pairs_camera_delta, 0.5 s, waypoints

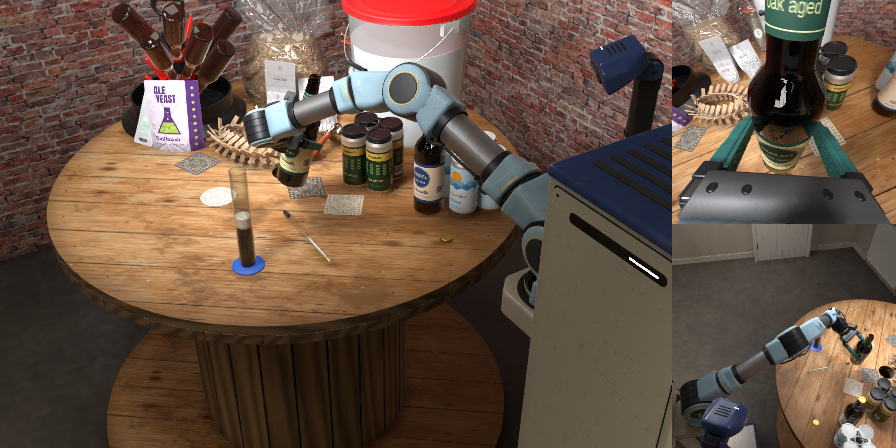R -79 -203 1990, 32 0 95, 84 46 -28, 73. Camera 1136, -4 -83 -56

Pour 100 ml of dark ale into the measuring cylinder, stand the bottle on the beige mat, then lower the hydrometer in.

position x=+86 y=+28 z=+37 rotation rx=-1.3 ry=+8.5 rz=-9.5 grip=-10
